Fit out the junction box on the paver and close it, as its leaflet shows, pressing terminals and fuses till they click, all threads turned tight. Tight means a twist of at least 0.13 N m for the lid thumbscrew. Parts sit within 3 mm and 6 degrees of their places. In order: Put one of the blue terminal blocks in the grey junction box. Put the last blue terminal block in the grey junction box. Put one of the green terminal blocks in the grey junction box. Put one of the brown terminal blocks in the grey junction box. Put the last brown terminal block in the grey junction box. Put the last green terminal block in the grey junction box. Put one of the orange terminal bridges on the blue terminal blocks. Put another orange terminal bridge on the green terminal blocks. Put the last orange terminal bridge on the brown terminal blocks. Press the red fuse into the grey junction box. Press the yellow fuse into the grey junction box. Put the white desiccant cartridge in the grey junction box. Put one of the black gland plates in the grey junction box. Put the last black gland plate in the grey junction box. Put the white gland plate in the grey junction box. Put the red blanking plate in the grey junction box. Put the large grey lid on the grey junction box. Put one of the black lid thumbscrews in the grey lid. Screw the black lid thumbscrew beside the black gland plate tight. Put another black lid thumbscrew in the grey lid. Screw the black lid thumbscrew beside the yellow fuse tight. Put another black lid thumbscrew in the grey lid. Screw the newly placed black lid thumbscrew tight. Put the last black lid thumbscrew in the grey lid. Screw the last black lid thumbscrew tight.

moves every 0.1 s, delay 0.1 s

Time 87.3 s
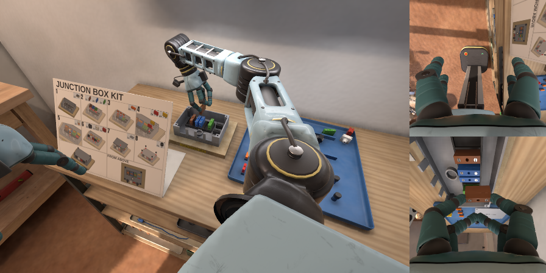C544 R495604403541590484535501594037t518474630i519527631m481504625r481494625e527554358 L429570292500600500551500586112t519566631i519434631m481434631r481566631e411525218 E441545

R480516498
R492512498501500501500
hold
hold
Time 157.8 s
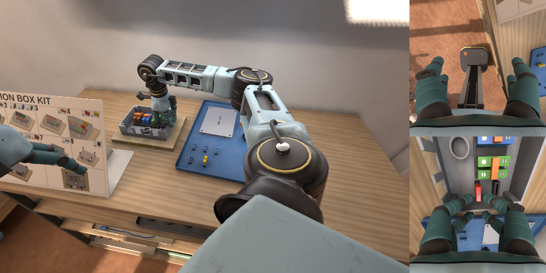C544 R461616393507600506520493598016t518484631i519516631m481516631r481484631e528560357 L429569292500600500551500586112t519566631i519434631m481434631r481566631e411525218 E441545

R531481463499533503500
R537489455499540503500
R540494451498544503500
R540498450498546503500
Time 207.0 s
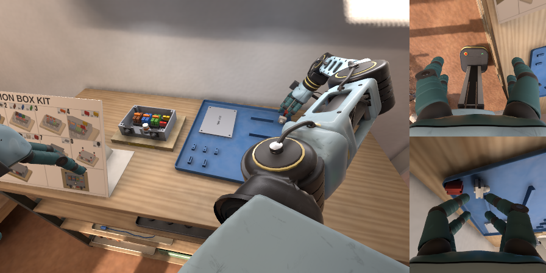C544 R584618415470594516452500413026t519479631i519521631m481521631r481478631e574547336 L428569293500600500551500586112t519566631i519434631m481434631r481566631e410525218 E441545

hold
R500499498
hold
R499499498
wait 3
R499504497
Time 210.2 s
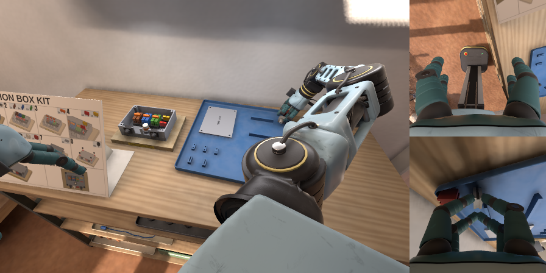C544 R583625414470594517451500413009t518488629i519513630m481504627r481495628e575549336 L428569293500600500551500586112t519566631i519434631m481434631r481566631e410525218 E441545

R499483498
R497469498
R491459497500499500500
R476452494500498500500
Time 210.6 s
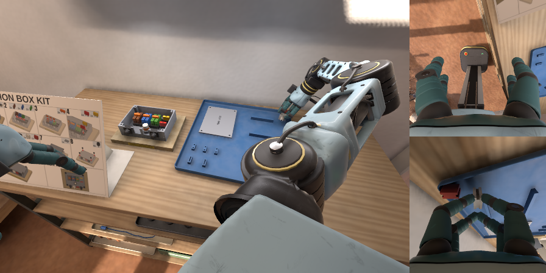C544 R582618414471594517451501413009t518488629i519513630m481504627r481495628e576545334 L428569292500600500551500586112t519566631i519434631m481434631r481566631e410525218 E441545

R459450490500497501500e509469480
R441458487500496501500
R429468485500495501500
R422480484500495500500
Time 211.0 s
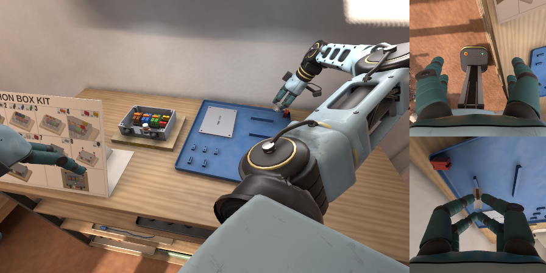C544 R571606412470594516453501412009t518488629i519513630m481504627r481495628e578537329 L428569293500600500551500586112t519566631i519434631m481434631r481566631e410525219 E441545

R418489484500494501500
R417495483500494501500
R417498483500495501500
R417499482499495501500e489493511
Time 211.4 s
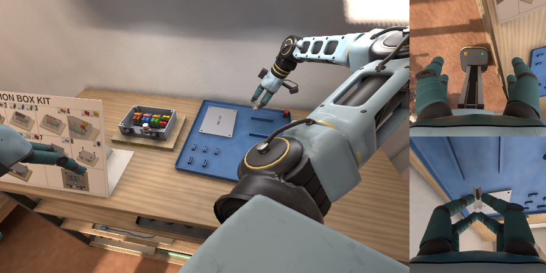C544 R543602407470594515459501409009t518488629i519513630m481504627r481495628e576529326 L428569293500600500551500586112t519566631i519434631m481434631r481566631e410525219 E441545

R416500482499495501500e487497515
R416500482499495501500
R416500482500495501500
R417499482500495501500t501528483i499457465
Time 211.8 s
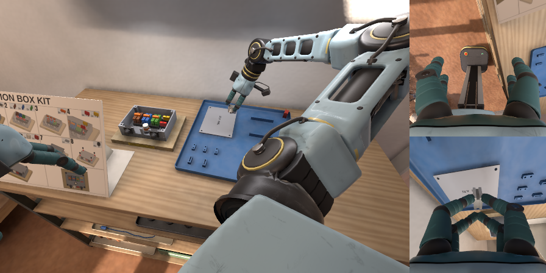C544 R521603402470595513463501407009t518488629i519513630m481504627r481495628e573527330 L428570293500600500551500586112t519566631i519434631m481434631r481566631e410525219 E441545

R417499482500495502500
R417499482500495502500
R417499482500495502500e474530534
R417499482500495501500
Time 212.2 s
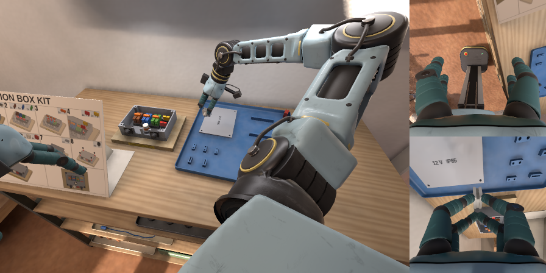C544 R495603397469594511468500405009t519488629i519513630m481504627r481495628e566529338 L428569293500600500551500586112t519566631i519434631m481434631r481566631e411525219 E441545

R417500482500495501500
R418500483500495501500
R420500484500496502500e443601530
R420499485501497502500
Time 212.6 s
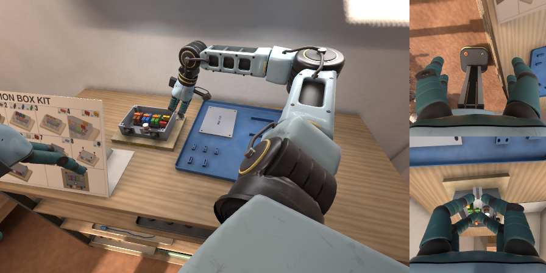C544 R467603391468595508475500403009t519488629i519513630m481504627r481495628e553554352 L428569293500600500551500586112t519566631i519434631m481434631r481566631e411525219 E441545

R419498484501496502500
R418498482501495501500
R422499482502495500500
R438503485502496500500
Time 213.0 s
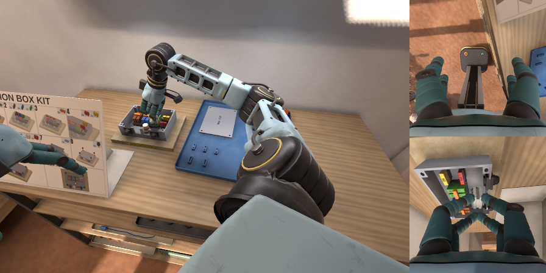C544 R446603387467594506478499403009t519488629i519513630m481504627r481495628e535572354 L429569292500600500551500586112t519566631i519434631m481434631r481566631e411525218 E441545

R456506488
R476507493
R489506496
R496504498t500528484i499457464
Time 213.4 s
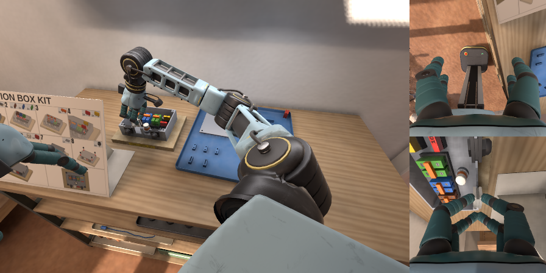C544 R432605384467594506480500402009t519488629i519513630m481504627r481495628e519576354 L429569293500600500551500586112t519566631i519434631m481434631r481566631e411525219 E441545

hold
hold
hold
hold
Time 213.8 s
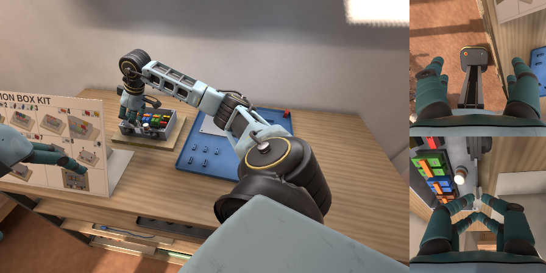C544 R432606384467594507480500402009t519488629i519513630m481504627r481495628e518576354 L429569293500600500551500586112t519566631i519434631m481434631r481566631e411525219 E441545

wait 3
R501499499
hold
hold
R502499499499498501500
R502500500497495503500
R502502500497494504500
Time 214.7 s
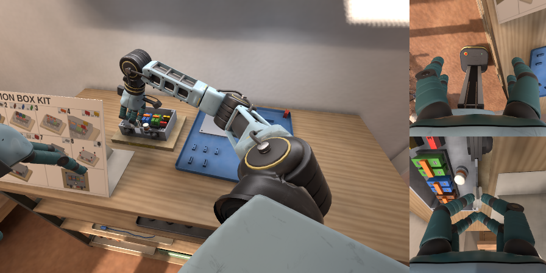C544 R432606385466594505482499402009t519488629i519513630m481504627r481495628e519576354 L429569293500600500551500586112t519566631i519434631m481434631r481566631e411525219 E441545

R502504500
R501505499
R501504499
R500503499
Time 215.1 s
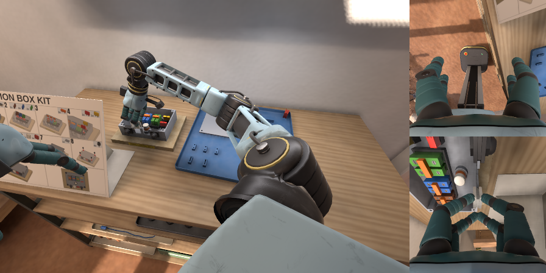C544 R432608385463593502486497401009t519488629i519513630m481504627r481495628e520577354 L429569293500600500551500586112t519566631i519434631m481434631r481566631e411525219 E441545

R500503499
R500505499
R501507499
R500510499
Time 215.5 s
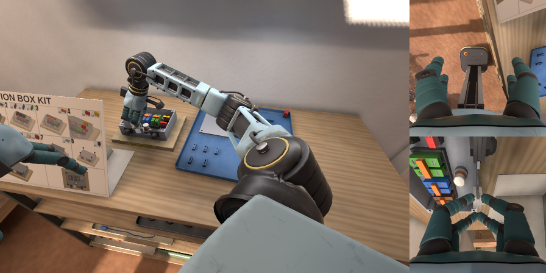C544 R432608385463593502486497401009t519488629i519513630m481504627r481495628e520577354 L429569293500600500551500586112t519566631i519434631m481434631r481566631e411525219 E441545

R500500499
hold
Rt499529482i500458467
hold
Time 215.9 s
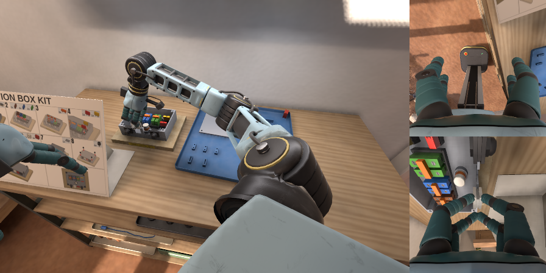C544 R432608385463593502486497401009t519488629i519513630m481504627r481495628e520577354 L429570293500600500551500586112t519566631i519434631m481434631r481566631e411525219 E441545

hold
hold
R501498498
R501497498
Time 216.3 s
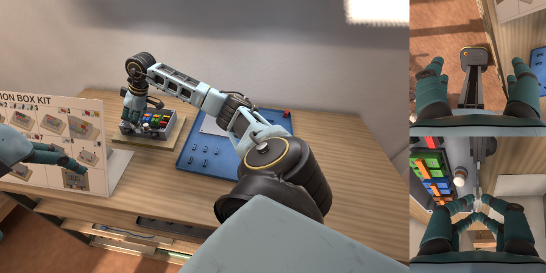C544 R432608385463593502486497401009t518488629i519513630m481504627r481495628e520577354 L429569293500600500551500586112t519566631i519434631m481434631r481566631e411525219 E441545

R500496498
R500496498500499500500
hold
R500499498
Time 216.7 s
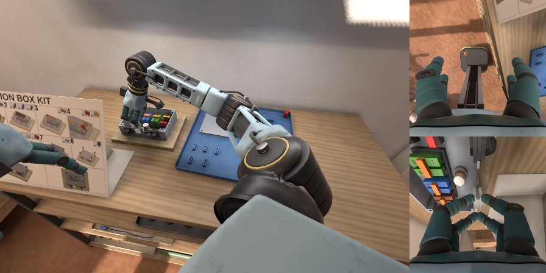C544 R432607385463593502487497401009t518488629i519513630m481504627r481495628e520577354 L429569293500600500551500586112t519566631i519434631m481434631r481566631e411525219 E441545

R500501498
R500502498
R500503498
R500504498
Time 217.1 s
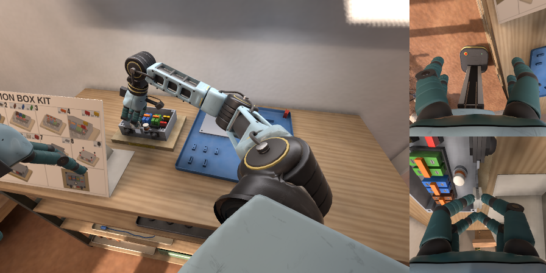C544 R432608385463593502487496401009t518488629i519513630m481504627r481495628e520577354 L429569293500600500551500586112t519566631i519434631m481434631r481566631e411525219 E441545

R501505499
R501506499
R501506499
R501506498
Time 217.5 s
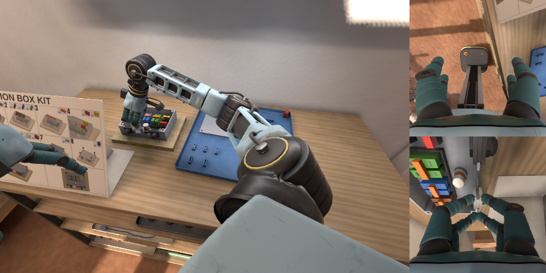C544 R432610385463593502487497401009t518488629i519513630m481504627r481495628e520577353 L429569293500600500551500586112t519566631i519434631m481434631r481566631e411525219 E441545

R501506498
R500507498
R500507498
R500507498
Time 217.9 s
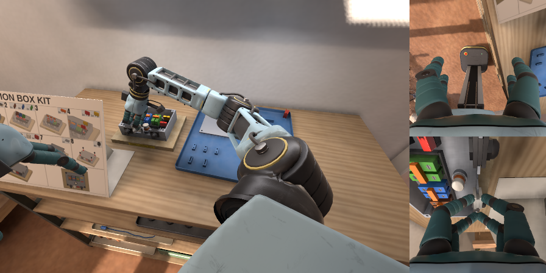C544 R432612385463593502487497401009t518488629i519513630m481504627r481495628e521578353 L429569292500600500551500586112t519566631i519434631m481434631r481566631e411525219 E441545

R500506498t501529482i499457466
R500507498i499457466
R501506498i499457466
R501504499i499458466
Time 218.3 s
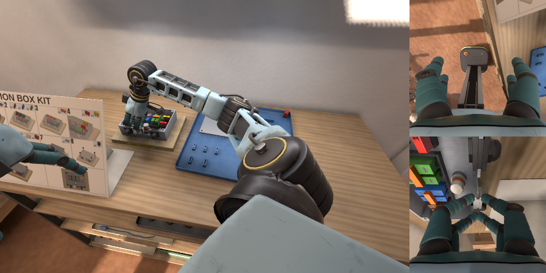C544 R432614385463593502487497401009t519488629i519513630m481504627r481495628e521579353 L429569292500600500551500586112t519566631i519434631m481434631r481566631e411525219 E441545

Ri499458466
Ri499458466
Ri499457466
Ri499457466
Ri499457466
Rt500519491i499471483m500477485r500523485
Rt500503499i500495498m500496498r500504498
Rt500498500i500502500m500502500r500498500
Rt500496500i500504500m500504500r500496500
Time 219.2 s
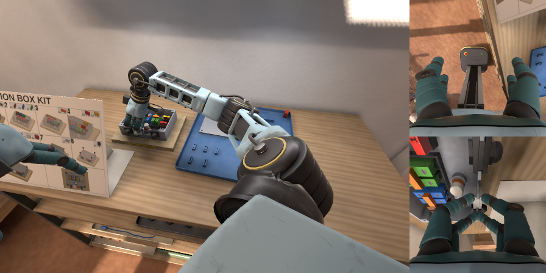C544 R432615385463593502487496401010t519488629i519514630m481505628r481494628e521579353 L429569293500600500551500586112t519566631i519434631m481434631r481566631e411525219 E441545

hold
hold
R500499498m500505501r500495501
Rt500498501m500508502r500493502
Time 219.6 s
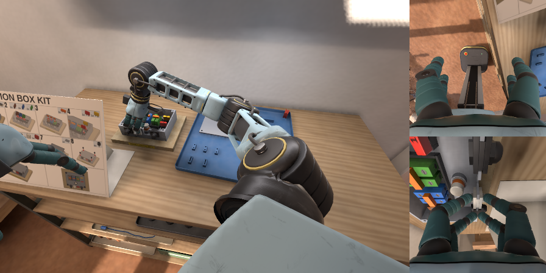C544 R432615385463593502487497401017t519484629i519517630m481508628r481491628e521579353 L429569293500600500551500586112t519566631i519434631m481434631r481566631e411525219 E441545

R501495498t499496501i500503500m500511502r500490502
R504486499500501500500t499495501i500504501m500509502r500491502
R514478503499504499500m500507502
R534477509497511497500r500496501
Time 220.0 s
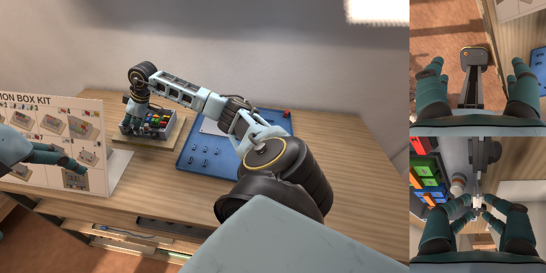C544 R432614385463593502487497401022t519481630i519519630m481517630r481483630e521579353 L429569293500600500551500586112t519566631i519434631m481434631r481566631e411525219 E441545

R555481516496519495500
R571488520495524494500
R581494523495528493500
R586498524495529493500
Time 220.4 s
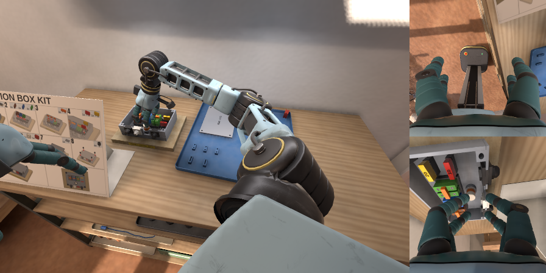C544 R445608389467594504471494404026t518479631i519521631m481521631r481479631e531574354 L429569293500600500551500586112t519566631i519434631m481434631r481566631e411525219 E441545

R588499524496529493500
R588499523496529493500
R588498523497529493500
R588497522498530494500
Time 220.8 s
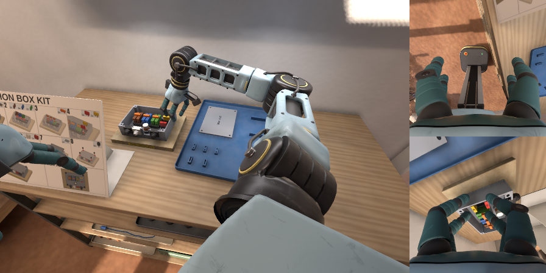C544 R475609398476597509440493420026t518479631i519521631m481521631r481479631e554551351 L429569292500600500551500586112t519566631i519434631m481434631r481566631e411525218 E441545

R588496523499531495500
R590496523500531495500
R591497523500531495500e515466478
R592498523501531495500e514476480
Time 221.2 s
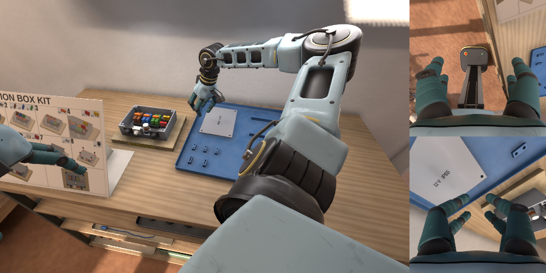C544 R501609406485598514418495443026t518479631i519521631m481521631r481479631e560531343 L428569293500600500551500586112t519566631i519434631m481434631r481566631e411525219 E441545

R591498522501531496500
R591498521502530496500
R590498521503530496500
R590499520504530496500
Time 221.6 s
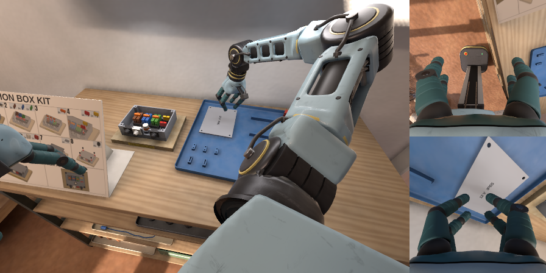C544 R525608412492598518405498469026t518479631i519521631m481521631r481479631e563527339 L428569293500600500551500586112t519566631i519434631m481434631r481566631e410525218 E441545

R590498520504530496500
R590498519505530497500
R590498519506530497500
R590499519507530498500
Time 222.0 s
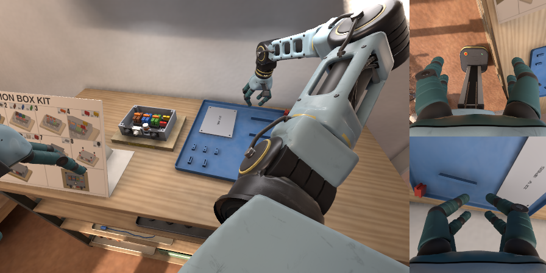C544 R557608420503597523400502504026t518479631i519521631m481521631r481479631e566526337 L428569293500600500551500586112t519566631i519434631m481434631r481566631e410525218 E441545

R588503518507529498500
R584511516507529498500
R572518514507526498500
R552525509506521498500
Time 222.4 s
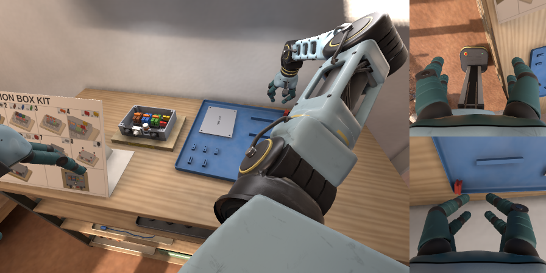C544 R580609426510596527405501531026t518479631i519521631m481521631r481479631e566531339 L428569293500600500551500586112t519566631i519434631m481434631r481566631e410525219 E441545

R531525505505514499500
R515520501503508499500
R505513500
hold
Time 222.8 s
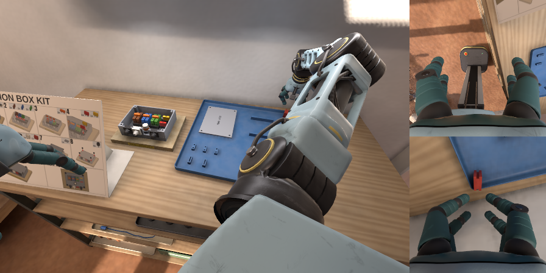C544 R594616429516594529413500549026t518479631i519521631m481521631r481479631e565539342 L428569292500600500551500586112t519566631i519434631m481434631r481566631e410525218 E441545

hold
hold
hold
hold
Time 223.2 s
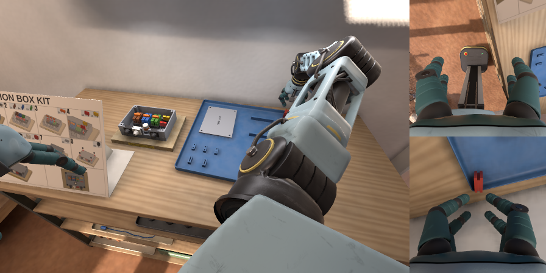C544 R594618429517594530413500550026t518479631i519521631m481521631r481479631e565540343 L428569292500600500551500586112t519566631i519434631m481434631r481566631e410525218 E441545

hold
hold
hold
R499499498
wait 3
R499504496
R498510495
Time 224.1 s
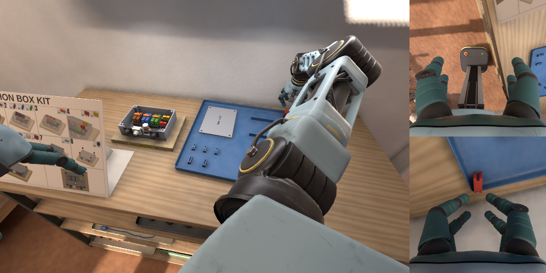C544 R594618429517594530413500550026t518479631i519521631m481521631r481479631e565540343 L428569292500600500551500586112t519566631i519434631m481434631r481566631e410525218 E441545

R498515495
R498516496
R499515497
R499512498
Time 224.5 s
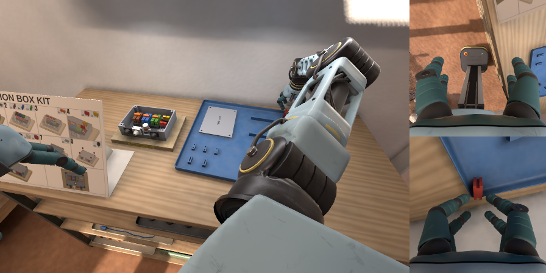C544 R593622428517594530413500550026t518479631i519521631m481521631r481479631e565541343 L428569292500600500551500586112t519566631i519434631m481434631r481566631e410525218 E441545

hold
hold
hold
Rt500505500i500494500m500494500r500505500
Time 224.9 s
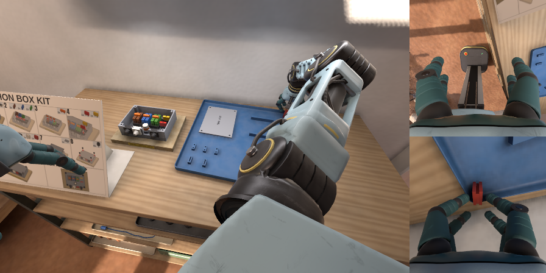C544 R593625428517594530413500550026t518479631i519521631m481521631r481479631e565542344 L428569292500600500551500586112t519566631i519434631m481434631r481566631e410525218 E441545

Rt500504500i500495499m500495499r500504499
Rt500512496i500479492m500479492r500520493
Rt500523489i500466480m500466480r500533481
Rt500530482i500460469m500460469r500540470
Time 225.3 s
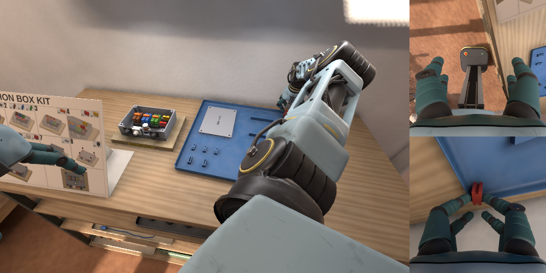C544 R593625428517594530413500550012t518483630i519512629m481510628r481489628e564542344 L428569292500600500551500586112t519566631i519434631m481434631r481566631e410525218 E441545

R500499498t500524486i500467476m500473480r500527480
Rt500521490i500471482m500478486r500522486
R501499498t500514495i500478489m500486493r500515493
Rt500511497i500482492m500490496r500510496
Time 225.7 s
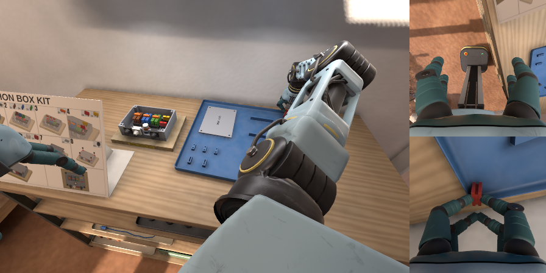C544 R593625428517594530413500550009t518486628i519511628m481504626r481494626e565542344 L428569292500600500551500586112t519566631i519434631m481434631r481566631e410525218 E441545

hold
Rr500511495
hold
hold
R500491498
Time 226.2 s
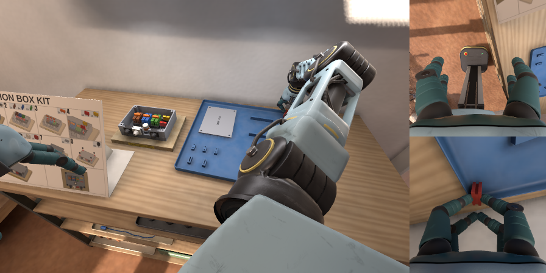C544 R593625428517594530413500550010t518485630i519512629m481505627r481494627e565542344 L428569292500600500551500586112t519566631i519434631m481434631r481566631e410525218 E441545

R499482498
R497469498500499499500e505485492
R491459496499497499500
R476451493497490500500
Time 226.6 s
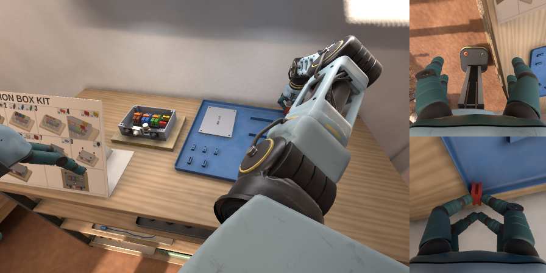C544 R592618428517594529413501549010t518485630i519512629m481505627r481494627e566538341 L428570292500600500551500586112t519566631i519434631m481434631r481566631e410525218 E441545

R458450489495483500500t501515494i500476487m500484491r500516491
R440458485494476500500t501518491i500472483m500480487r500520487
R427469482493473500500t500521489i500468479m500476484r500524484
R419482480493471501500t500524487i500465475m500473480r500527480
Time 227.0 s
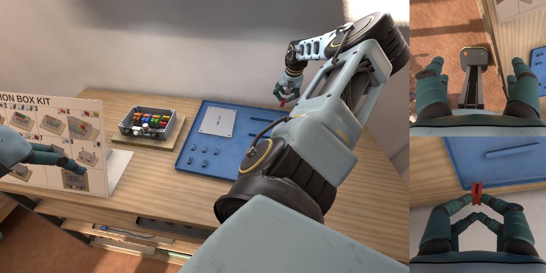C544 R580606425513595528406503534010t519485629i519511629m481505627r481494627e567530338 L428570292500600500551500586112t519566631i519434631m481434631r481566631e410525218 E441545

R416491479493470501500t500526485i500462470m500470476r500530476
R415496477494470502500t500527484i500461468m500469474r500532474
R415498476495470502500e496495500
R414499476495470502500e496500503
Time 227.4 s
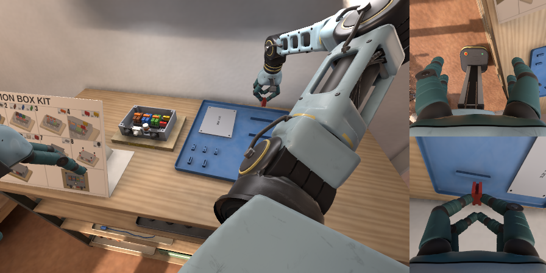C544 R555603419505597524400504504009t519486629i519511629m481504626r481495627e565522335 L428570293500600500551500586112t519566631i519434631m481434631r481566631e410525219 E441545

R414500476496470502500
R414500476497470503500
R414500475497470503500
R414500474498470504500
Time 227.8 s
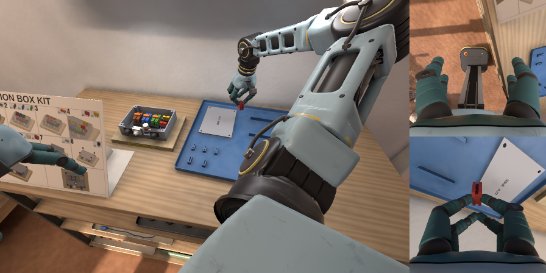C544 R525603411496598520405502469009t519486629i519511629m481504626r481495627e563522337 L428570293500600500551500586112t519566631i519434631m481434631r481566631e410525219 E441545

R414499474498470504500
R414499474499470504500
R414499473500470504500
R415500473501470505500
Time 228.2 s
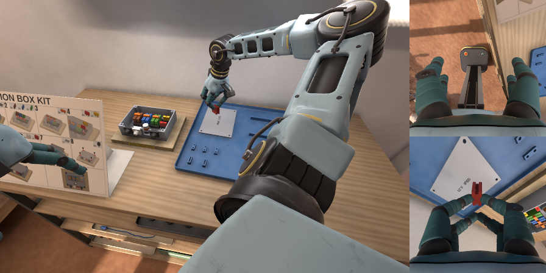C544 R502603404488598516417500444009t518486629i519511629m481504626r481495627e560526341 L428570293500600500551500586112t519566631i519434631m481434631r481566631e411525219 E441545

R416500473501470505500e480551529
R425499475502473505500e478548526
R435498479502477505500e474523519
R442498481502480505500
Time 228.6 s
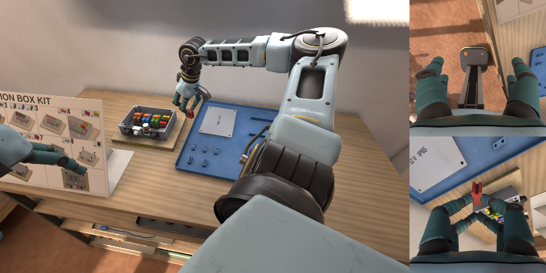C544 R477603396481597513438498421009t518486629i519511629m481504626r481495627e554537349 L428570293500600500551500586112t519566631i519434631m481434631r481566631e411525218 E441545

R437498479503478505500
R428499476503475506500
R422500473504473506500
R424502473504473507500t500526485i500460467
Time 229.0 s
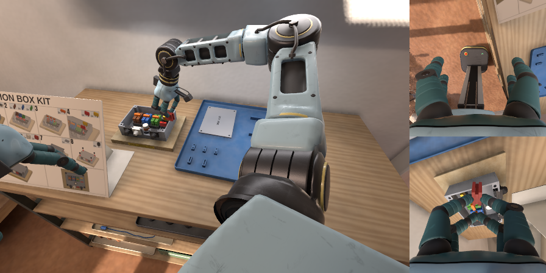C544 R458602391474596510458499409009t518486629i519511629m481504626r481495627e542533352 L428570292500600500551500586112t519566631i519434631m481434631r481566631e410525219 E441545

R438506477503479506500
R457510483502485505500
R476509489
R489507494
